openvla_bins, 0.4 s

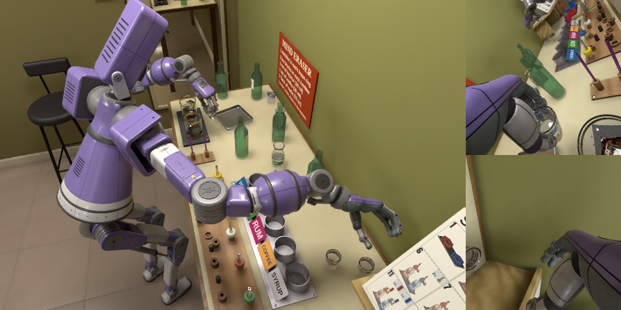R 394 223 839, 38 89 -24, 91 -32 27, 64, tips 15 7 124, 21 87 125, 4 86 125, -13 87 121. L -104 -205 1397, 23 72 65, -70 -35 63, 33, tips 15 -21 125, 24 -69 125, 6 -69 125, -10 -42 57. Base. Camera 956, -4 -72 -69

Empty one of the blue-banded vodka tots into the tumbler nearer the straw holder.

128 128 128 128 128 128 172 128 128 128 128 128 128 128 128 128 128 128 128 101 118 131 138 145 108 50 128 128 128 128 128 128 128 128 128 128 127 127 128 128 128
